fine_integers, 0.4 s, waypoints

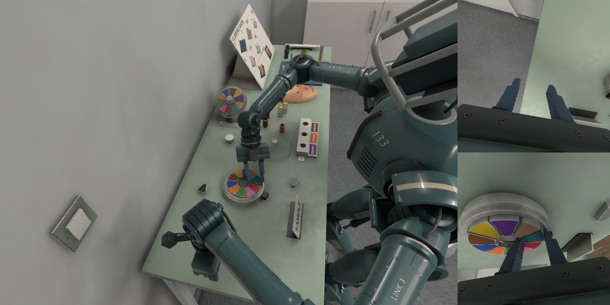R 433 9 845, -19 52 -83, -93 -36 -1, 37. L 450 368 971, 0 0 -100, 0 -100 0, 47. Base. Camera 305 584 1620, 24 -64 -73, -96 -26 -9
43328,897,84463,-22456,15350,6752,3711,45019,36846,97072,-31383,-1,48,4750,0,0,0

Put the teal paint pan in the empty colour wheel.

43304,886,84406,-22490,15347,6780,4811,45051,36903,97044,-31414,-28,-3,4750,-31,-22,0
